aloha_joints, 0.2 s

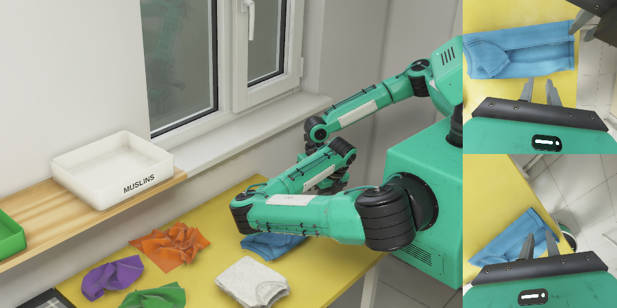R joints 95 32 -118 93 97 -64 -101, 600 -165 861, -5 4 -100, -36 -93 -2, 24. L joints 66 7 -84 101 53 -99 80, 496 -85 882, 23 3 -97, -16 -99 -7, 26. Torso joints 649. Base. Camera -435 1129 1907, 65 -58 -49, -67 -75 0
[1.149, 0.119, -1.465, 1.766, 0.929, -1.733, 1.398, 0.23, 1.660, 0.562, -2.066, 1.625, 1.698, -1.112, -1.771, 0.22, 0.649, 0.000, 0.000, 0.000]

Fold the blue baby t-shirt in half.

[1.143, 0.065, -1.455, 1.697, 0.926, -1.737, 1.442, 0.23, 1.667, 0.539, -2.076, 1.577, 1.752, -1.134, -1.927, 0.22, 0.648, 0.000, 0.000, 0.000]
